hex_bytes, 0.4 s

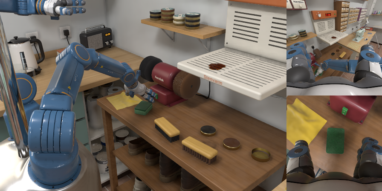R -43 659 1323, 26 80 55, 90 0 -43, 115, tips 0 -72 116, 15 70 117, -15 70 117. L -276 199 1174, 99 7 -15, -15 -3 -99, 115, tips 0 72 116, 15 -71 117, -15 -71 117. Camera 1581, -2 45 89, 100 4 0

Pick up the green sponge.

79381F90880080080013D8008727FF80078D80080078D800800800800800800800000800800800800800800800800800
